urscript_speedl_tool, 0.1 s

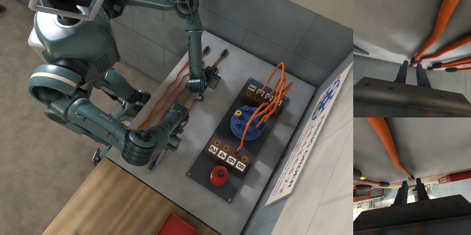R -53 1111 340, -43 58 -69, 85 1 -52, 22. L 194 1111 749, 41 59 69, -86 0 51, 23. Base. Camera 1139, 3 90 42, 100 -3 0

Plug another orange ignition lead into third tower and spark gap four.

speedl(in_tool([-0.005, -0.004, 0.059, 0.00, 0.00, 0.00]), a=5) # right
rq_move(203) # right
speedl(in_tool([0.005, -0.005, 0.061, 0.00, 0.00, 0.00]), a=5) # left
rq_move(203) # left
set_base([0.000, 0.000, 0.00])
